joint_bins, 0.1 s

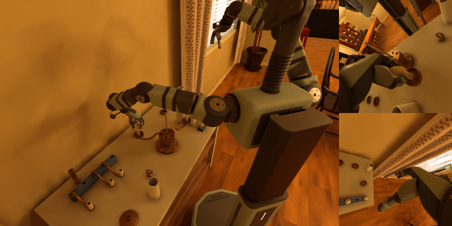R joints 148 -6 57 54 73 -37 -30, 554 -12 1332, 0 0 -100, 100 0 0, 81, tips 13 -11 103, 20 89 104, 5 90 105, -9 34 55. L joints 114 56 -11 50 -55 -89 -108, 379 519 964, -1 -1 -100, 32 95 -2, 28, tips 19 -19 104, 21 -61 106, 4 -58 105, -8 -36 47. Torso joints 794. Base. Camera -432 515 1642, 78 -18 -60, -25 -97 -2

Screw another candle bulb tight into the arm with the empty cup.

128 128 128 128 128 128 128 255 128 128 128 128 128 128 128 128 128 128 128 128 135 128 125 130 126 126 131 97 128 130 128 128 127 128 128 126 128 128 128 128 128 128 128 128
